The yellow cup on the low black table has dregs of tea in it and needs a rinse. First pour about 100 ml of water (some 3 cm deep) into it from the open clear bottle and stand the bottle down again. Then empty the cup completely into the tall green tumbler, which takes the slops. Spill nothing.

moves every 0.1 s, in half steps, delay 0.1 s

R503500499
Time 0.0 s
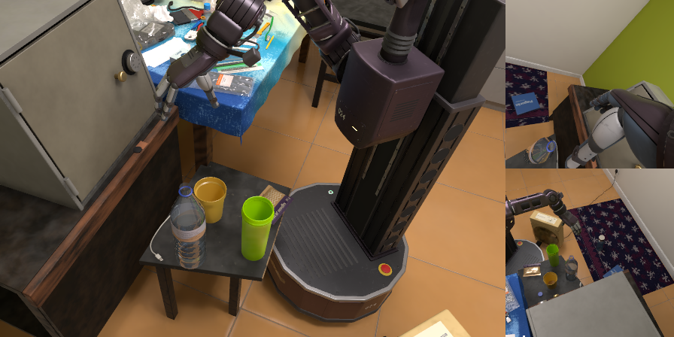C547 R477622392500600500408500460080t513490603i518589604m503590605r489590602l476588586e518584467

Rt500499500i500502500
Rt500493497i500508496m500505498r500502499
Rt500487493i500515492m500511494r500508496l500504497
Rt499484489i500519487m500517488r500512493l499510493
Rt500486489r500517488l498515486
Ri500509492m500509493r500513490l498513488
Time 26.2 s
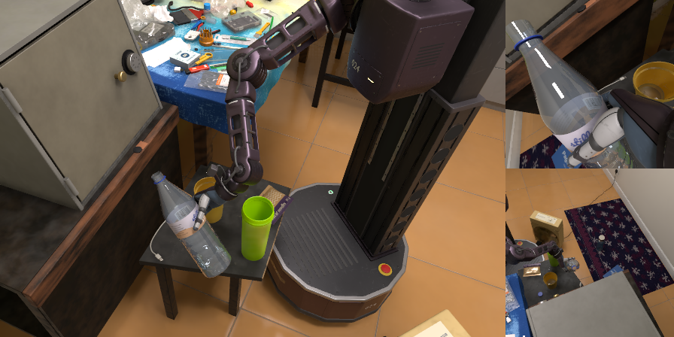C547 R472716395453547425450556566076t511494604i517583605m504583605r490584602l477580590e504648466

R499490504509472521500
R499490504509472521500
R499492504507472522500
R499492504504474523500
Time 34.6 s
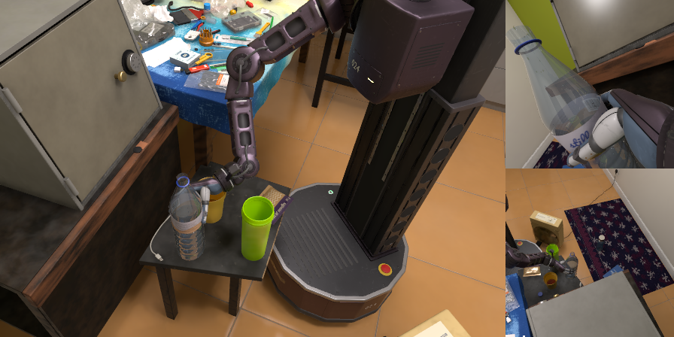C547 R470713398471536411405499531075t511494604i517582605m504582605r490583602l477580590e503649472

hold
R503512499498500499500
R504526500494500498500
R504534500494500498500e530538500
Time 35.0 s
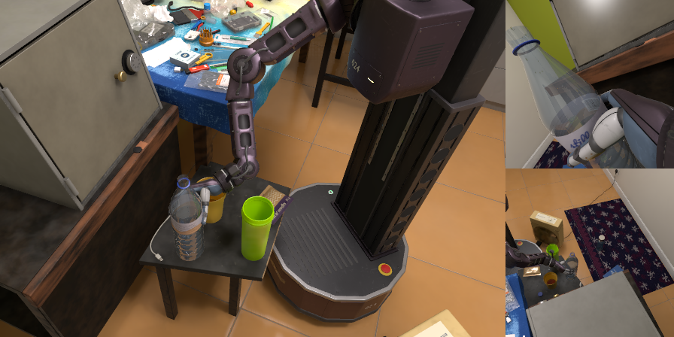C547 R471715398472535411405501531075t511494604i517582605m504581605r490583602l477580590e505651471

R504536500494500498500e533542504
R504534501r499498501e532536501
R504524501e523524496
R502512501e513512499
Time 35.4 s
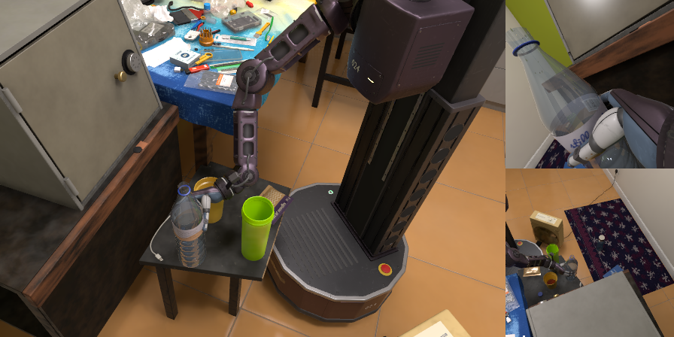C547 R471722398472533410405502530075t511494604i517582605m504582605r490583602l477580590e510657471

R503504499
Rr500499500
hold
hold
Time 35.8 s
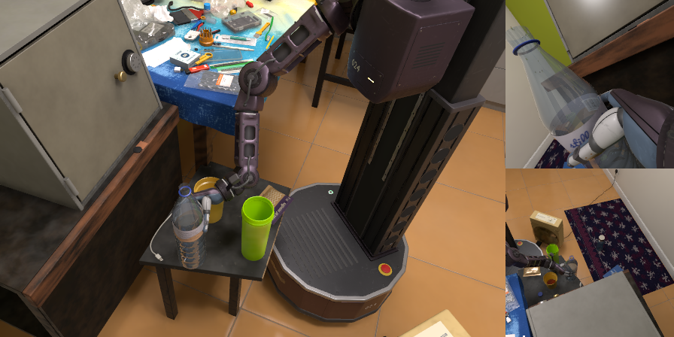C547 R471723398472533410405502531075t512494604i517582605m504582605r489583602l477580590e512659471

hold
hold
hold
Rt500508502i500496501m500495500r500499500
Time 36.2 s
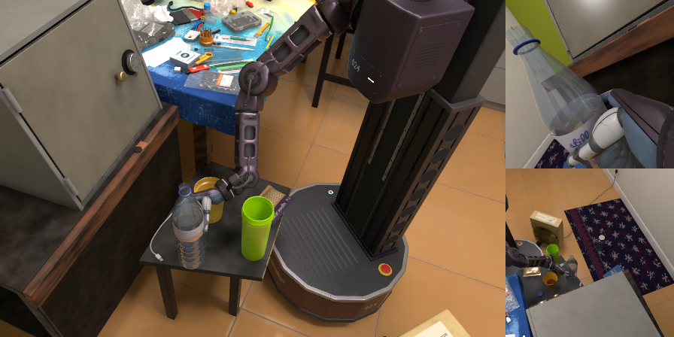C547 R471723398472533410405502531075t512494604i517582605m504582605r489583602l477580590e512659471

Rt499500500i500499500m500499500r500500501
Rt500498500i500502500m500502500r500502500l500502499
Rt500498499i500504500m500504500r500503500l500504498
Rt500495497i500510497m500511497r500509498l500510494
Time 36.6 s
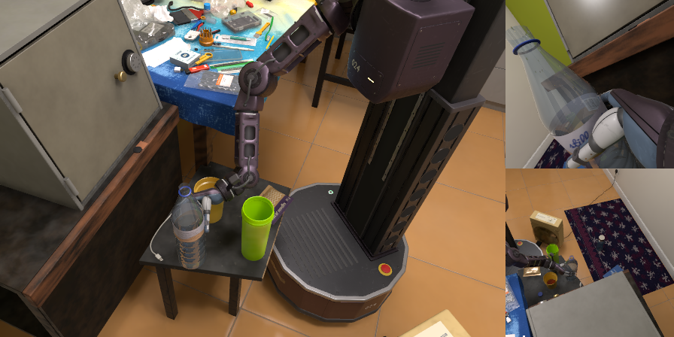C547 R471723398472533410405502531080t512489603i518585605m504584605r489585603l477581589e512659471

Rt501489493i500514493m500513495r500512496l499513492
Rt499489493i500513493m500511496r500510496
Rt500491494i500506497m500505498r500506497
Rt500499499i500499500
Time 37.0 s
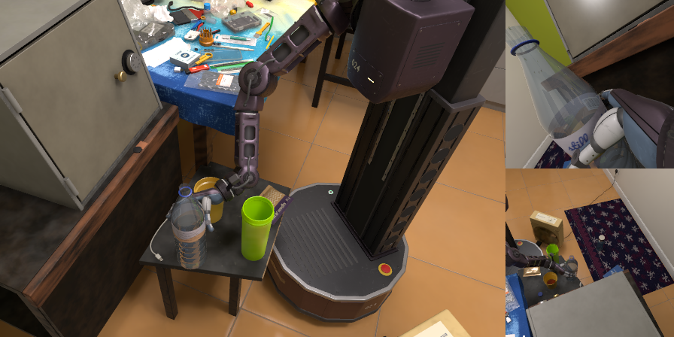C547 R471723398472533410405502531080t512476596i518600598m504598601r489597598l476594581e512659471

Rt501503502l500501499
Rt502504503i500498501
Rt501503503
Rt500502501
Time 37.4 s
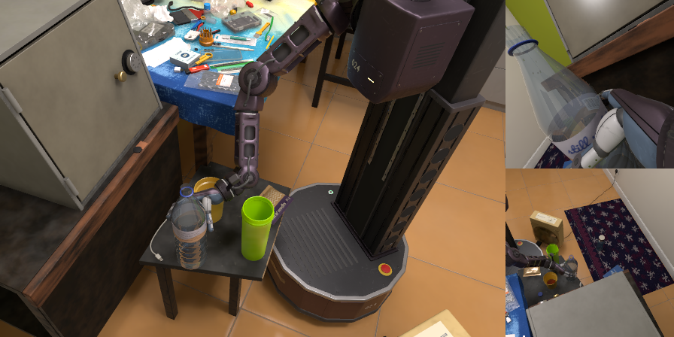C547 R471723398472533410405502531080t513480598i518597599m504598601r489598598l476594581e512659471

hold
R503494503t499493496i500512491m499509493r500513490l498511489
R504482512501498498500t498488491
R504468523499494491500t500490492i500510492m500509493
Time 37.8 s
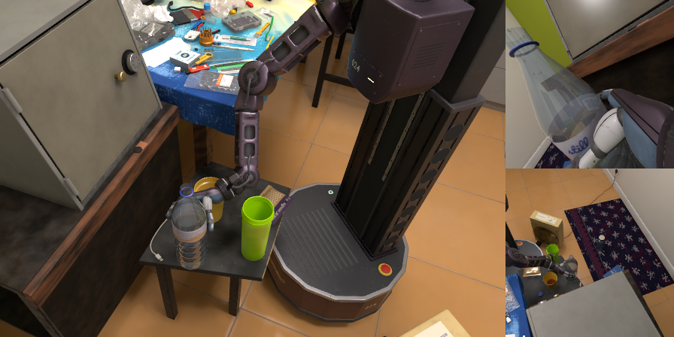C547 R471722398472533410405502530080t513477597i518603595m503603597r489605593l475600576e512659471

R505458532498484482500m500506495l499503496
R506450536498474471500t501498497
R504446540494466464500
R507440543493458455500
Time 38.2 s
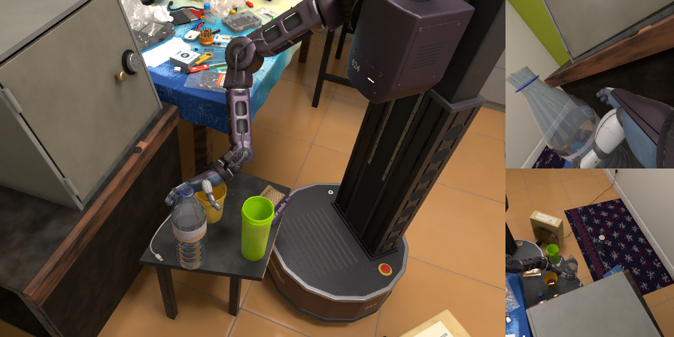C547 R473713405490534407403518517080t513469590i518610590m503610591r489611588l475604572e502649484

R517434545491454450500
R518440543493460455500
R511456538499472470500
R507468533501482479500
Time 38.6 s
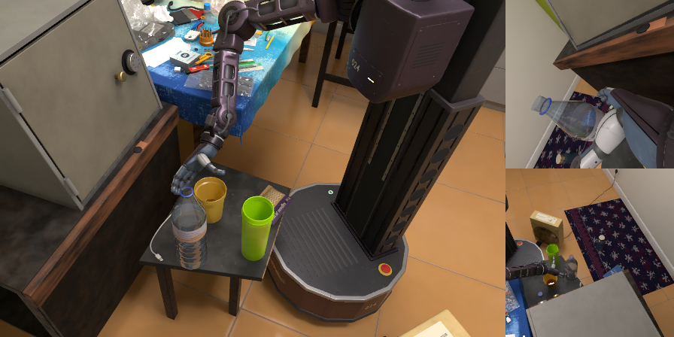C547 R477700414526526407413548489080t513469589i518610590m503610591r489611588l475604572e497635503

R507472526502486484500
R505474525501488485500
R502476529503488486500
R506460543501488485500
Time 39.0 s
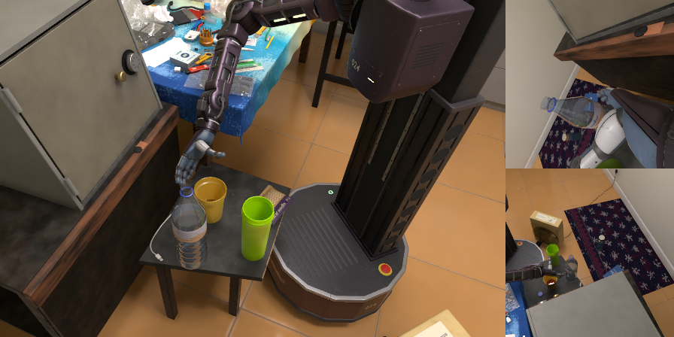C547 R478694421539523411422559481080t513469589i518610590m503610591r489611588l475604572e504638517

R516428561496490482500
R527406565490494471500
R540406547485504454500
R545418523482512438500
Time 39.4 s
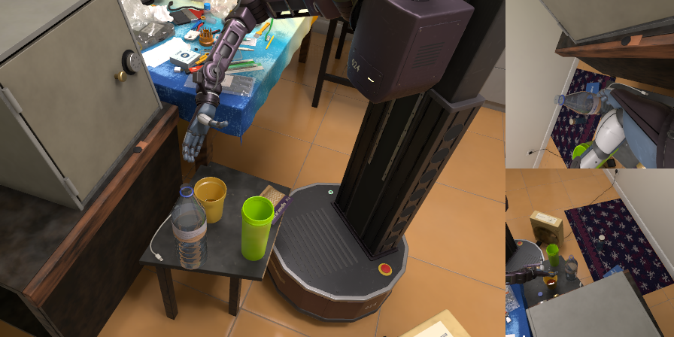C547 R482680432546512412434571475080t513469589i518610590m503610591r489611588l475604572e509635529

R539438499481516431500
R529456485482516429500
R524470477483516430500
R521476473484516428500
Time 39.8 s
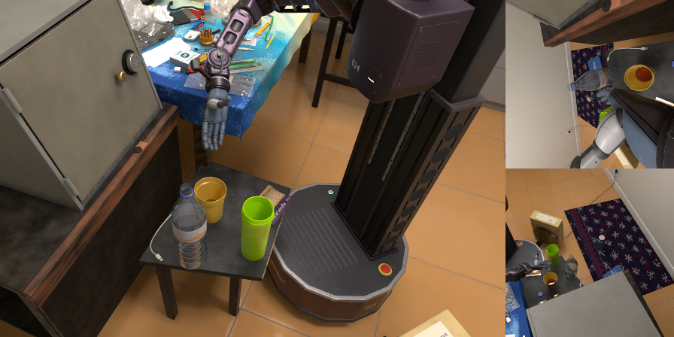C547 R490666431530476408477592469080t513469589i518610590m503610591r489611588l475604572e513632535

R516478474485516431500
R515482476485514431500
R513482477488512429500
R512484479488510429500
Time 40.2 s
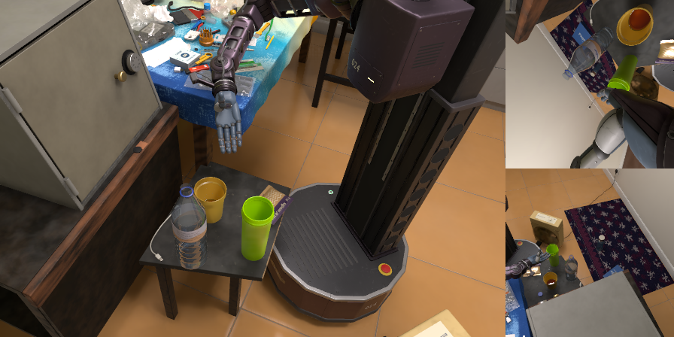C547 R491661427506458409515590459080t513469589i518610590m503610591r489611588l475604572e514636534

R509484482488508434500
R508488484489506443500
R507490488492504452500
R505494491494504464500
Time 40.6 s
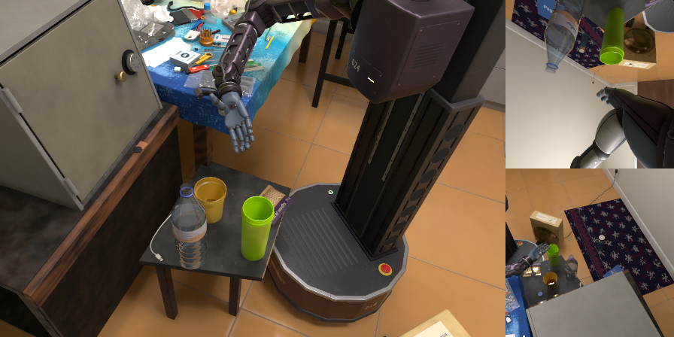C547 R492658424480454414551571451080t513469589i518610590m503610591r489611588l475604572e514640532

R504496495496502482500
R501498498500500496500
hold
hold
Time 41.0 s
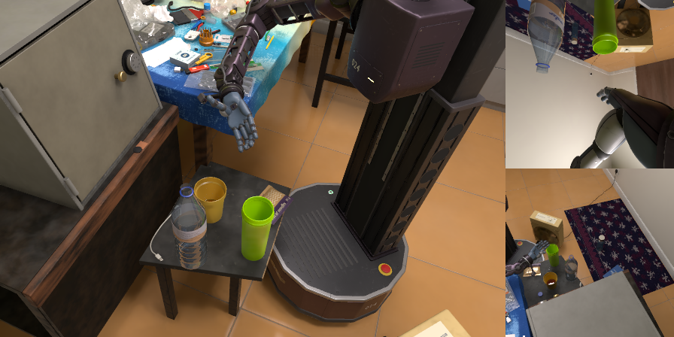C547 R492658423474455415559563449080t513469589i518610590m503610591r489611588l475604572e515641531

R504498495496502482500e498500499
R505494491494502459500
R505490487491502443500
R505490487488502434500
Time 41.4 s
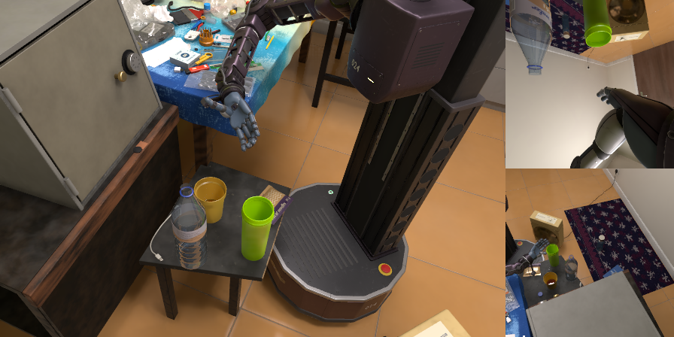C547 R492657422464458417569548446080t513469589i518610590m503610591r489611588l475604572e515642531

R505490487489502427500
R505492487487500425500
R505492487485500424500
R504494489485498424500
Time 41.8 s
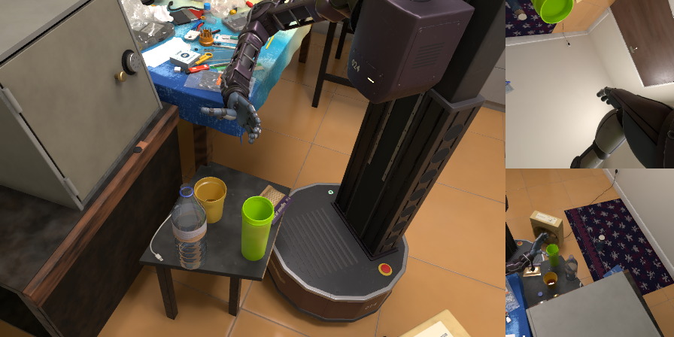C547 R492656419445474420582501443080t513469589i518610590m503610591r489611588l475604572e516646529

R503494491485496424500
R503496491484496424500
R503496493482496423500
R503498493482496423500
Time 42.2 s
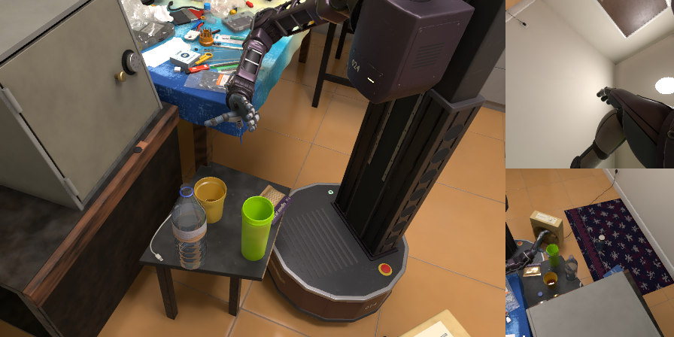C547 R492655418439501420566445449080t513469589i518610590m503610591r489611588l475604572e520652527

R501498492481494425500e511516493
R500498494480494427500
R500500494478492426500
R500502496477492425500
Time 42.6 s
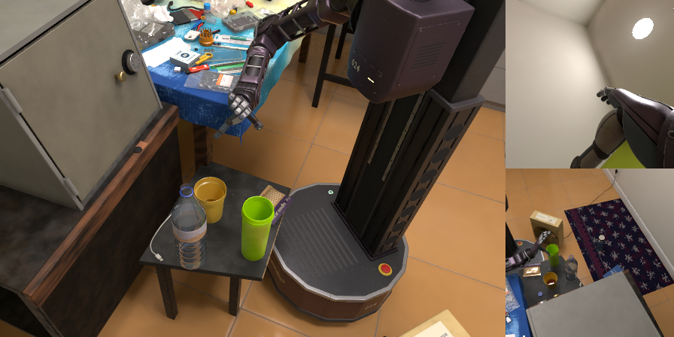C547 R493656416447518417533414461080t513469589i518610590m503610591r489611588l475604572e522655526

R500502496476494427500
R499504497476494427500
R499504497474492426500
R496506499474492426500e515514495
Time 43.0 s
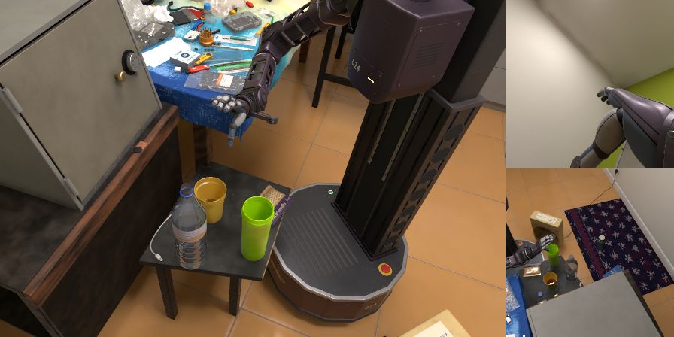C547 R493657416465526410483404479080t513469589i518610590m503610591r489611588l475604572e526659524

R496512500473494428500
R495522502473496430500
R492540510471500428500
R489560517471504428500
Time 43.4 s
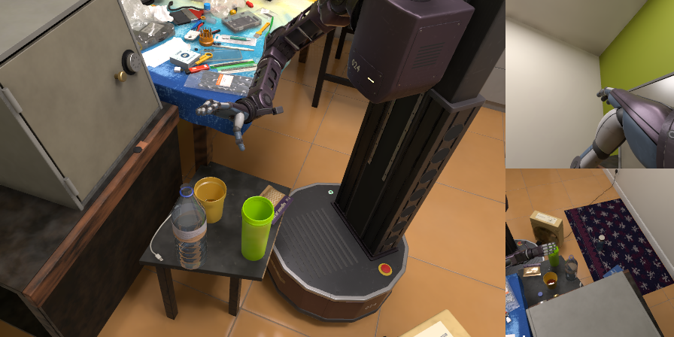C547 R492660416481520404436423497080t513469589i518610590m503610591r489611588l475604572e530663523

R483588528478516434500
R482614536484528441500
R484630543492538448500e554532486
R488634545500544453500e554532480
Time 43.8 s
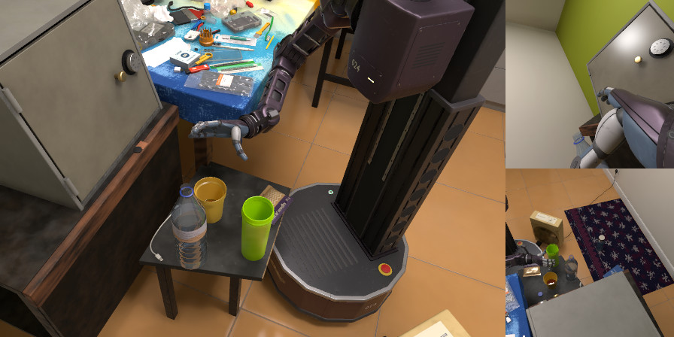C547 R488680423475513404410461518080t513469589i518610590m503610591r489611588l475604572e539668522

R492628540506544455500e555532473
R497618537508542456500e550530468
R498600529508536462500e538524467
R495580519506528472500
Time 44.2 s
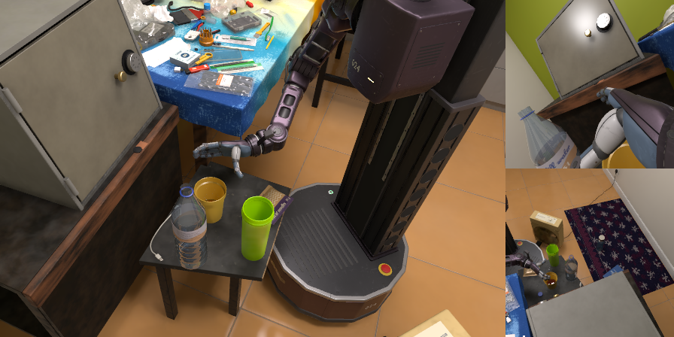C547 R486706432454526415412490546080t513469589i518610590m503610591r489611588l475604572e550675516

R493560512504518482500
R495542507502510490500
R497520503501504496500
R500506500
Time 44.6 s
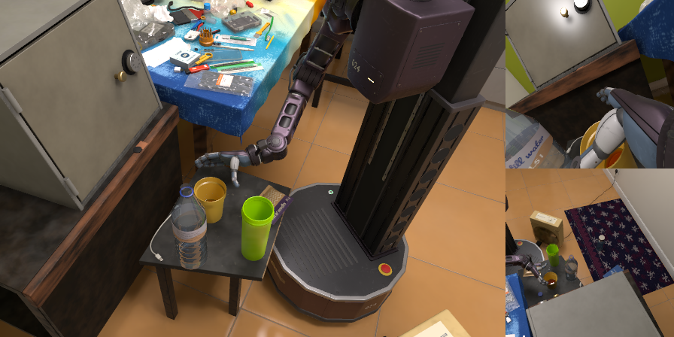C547 R485718435447533422417499555080t513469589i518610590m503610591r489611588l475604572e553678511

hold
hold
hold
hold
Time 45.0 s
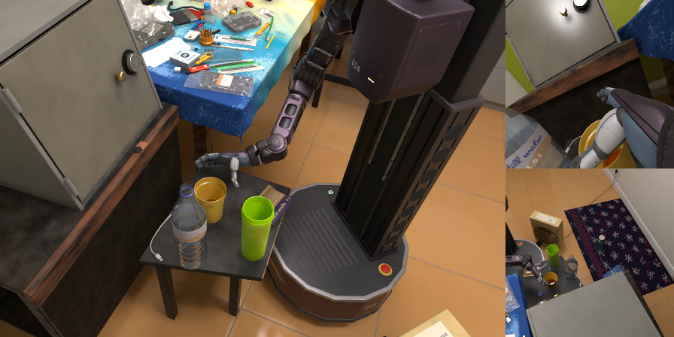C547 R485718435447534422417499556080t513469589i518610590m503610591r489611588l475604572e553678510

R499500497
hold
hold
hold
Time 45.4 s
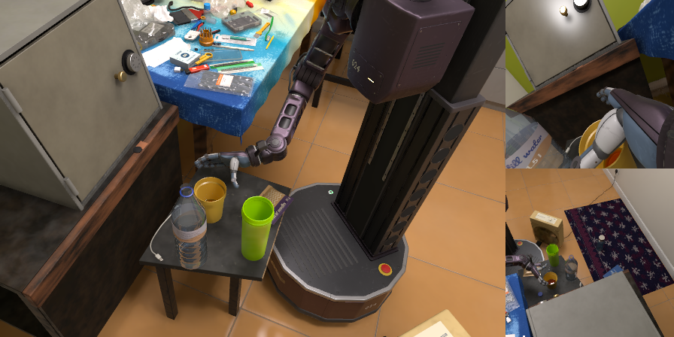C547 R485718435447534422417499556080t513469589i518610590m503610591r489611588l475604572e553678510

R499512504
R497528507
R495548509501500498500
R493564508
